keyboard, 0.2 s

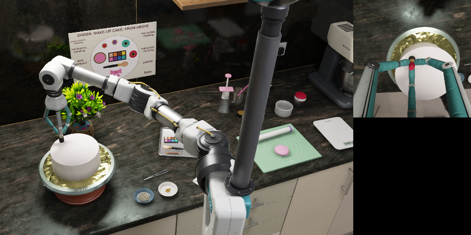R -428 1192 1370, 0 100 0, 98 0 -19, 11, tips 0 -12 199, 10 5 198, -11 5 198. Base. Camera 2395, 3 62 78, 100 -5 0

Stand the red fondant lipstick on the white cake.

> x3 thumb 0 -2 1 index 2 1 0 middle -2 2 1
